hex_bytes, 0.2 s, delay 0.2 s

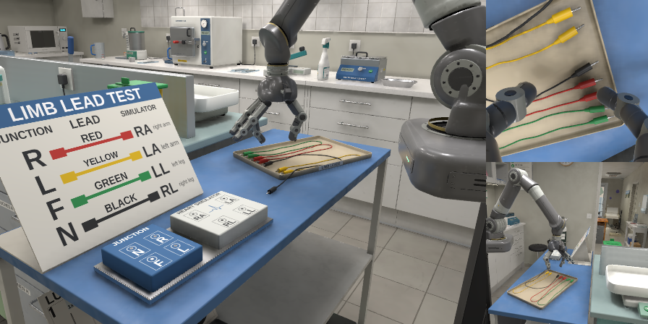R 104 312 1140, 3 100 1, -99 3 -16, 69, tips 0 -47 175, 30 123 158, 0 45 177, -30 125 157. Base. Camera 409, 0 33 94, 100 -1 0

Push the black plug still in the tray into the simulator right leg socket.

7F781691B8027EF5EB8AB800800800800800800800800800800800800800800800
